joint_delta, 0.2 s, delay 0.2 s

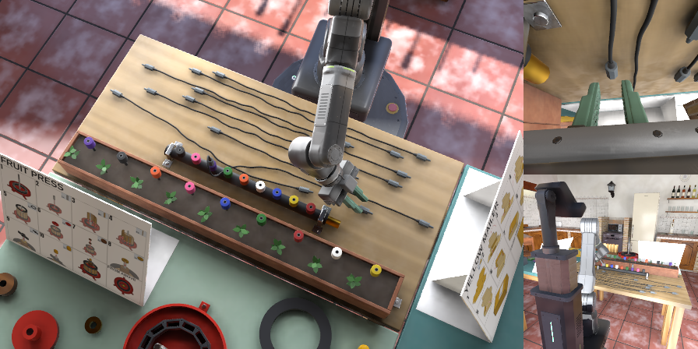R joints -10 28 82 49 63 88, 547 197 43, 10 70 -71, -99 14 0, 25. Torso joints 216. Base. Camera 1107 189 1519, -34 -16 -92, -36 93 -3

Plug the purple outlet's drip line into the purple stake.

R496507506505488490500
